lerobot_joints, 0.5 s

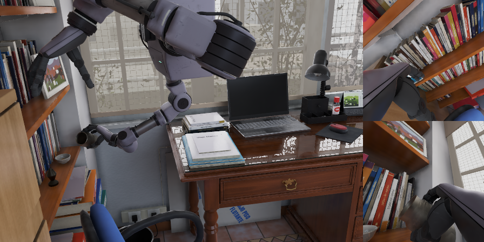R joints -23 6 90 60 49 -19, 378 -412 897, 87 -31 -39, 14 -61 78, 66, tips 15 5 125, 24 85 126, 5 86 126, -14 87 122, -36 83 109. L joints 29 88 125 -96 85 -145, 381 347 1328, 0 0 -100, -100 0 0, 96, tips 15 12 123, 26 -105 124, 5 -106 125, -16 -106 122, -40 -102 103. Torso joints 743. Base. Camera 320 1127 1490, -25 -91 -34, -96 29 -5
{"right_j1.pos": -23.0, "right_j2.pos": 6.1, "right_j3.pos": 90.1, "right_j4.pos": 59.7, "right_j5.pos": 49.4, "right_j6.pos": -19.2, "right_grip.pos": 69, "right_thumb_x.pos": 15.2, "right_thumb_y.pos": 4.9, "right_thumb_z.pos": 124.6, "right_index_x.pos": 24.0, "right_index_y.pos": 85.5, "right_index_z.pos": 125.8, "right_middle_x.pos": 5.0, "right_middle_y.pos": 86.3, "right_middle_z.pos": 125.9, "right_ring_x.pos": -14.4, "right_ring_y.pos": 87.0, "right_ring_z.pos": 122.0, "right_little_x.pos": -35.6, "right_little_y.pos": 83.1, "right_little_z.pos": 109.1, "left_j1.pos": 29.0, "left_j2.pos": 88.0, "left_j3.pos": 125.3, "left_j4.pos": -96.2, "left_j5.pos": 84.6, "left_j6.pos": -144.6, "left_grip.pos": 100, "left_thumb_x.pos": 15.0, "left_thumb_y.pos": 12.0, "left_thumb_z.pos": 123.1, "left_index_x.pos": 25.9, "left_index_y.pos": -105.4, "left_index_z.pos": 124.4, "left_middle_x.pos": 5.0, "left_middle_y.pos": -106.2, "left_middle_z.pos": 125.3, "left_ring_x.pos": -16.1, "left_ring_y.pos": -106.4, "left_ring_z.pos": 121.7, "left_little_x.pos": -39.7, "left_little_y.pos": -102.0, "left_little_z.pos": 103.2, "t1.pos": 742.5, "forward.pos": 0.0, "left.pos": 0.0, "turn_left.pos": 0.0}

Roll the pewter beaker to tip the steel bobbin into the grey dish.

{"right_j1.pos": -10.7, "right_j2.pos": 9.0, "right_j3.pos": 72.3, "right_j4.pos": 31.9, "right_j5.pos": 50.1, "right_j6.pos": 1.7, "right_grip.pos": 53, "right_thumb_x.pos": 17.5, "right_thumb_y.pos": 36.9, "right_thumb_z.pos": 120.6, "right_index_x.pos": 22.9, "right_index_y.pos": 72.0, "right_index_z.pos": 125.0, "right_middle_x.pos": 6.0, "right_middle_y.pos": 76.8, "right_middle_z.pos": 124.6, "right_ring_x.pos": -13.4, "right_ring_y.pos": 83.0, "right_ring_z.pos": 122.0, "right_little_x.pos": -35.8, "right_little_y.pos": 82.7, "right_little_z.pos": 109.2, "left_j1.pos": 29.0, "left_j2.pos": 87.9, "left_j3.pos": 125.3, "left_j4.pos": -96.3, "left_j5.pos": 84.6, "left_j6.pos": -144.6, "left_grip.pos": 100, "left_thumb_x.pos": 15.0, "left_thumb_y.pos": 11.9, "left_thumb_z.pos": 123.1, "left_index_x.pos": 25.9, "left_index_y.pos": -105.4, "left_index_z.pos": 124.4, "left_middle_x.pos": 5.0, "left_middle_y.pos": -106.2, "left_middle_z.pos": 125.3, "left_ring_x.pos": -16.1, "left_ring_y.pos": -106.4, "left_ring_z.pos": 121.7, "left_little_x.pos": -39.7, "left_little_y.pos": -102.0, "left_little_z.pos": 103.2, "t1.pos": 742.6, "forward.pos": 0.0, "left.pos": -0.2, "turn_left.pos": 0.0}
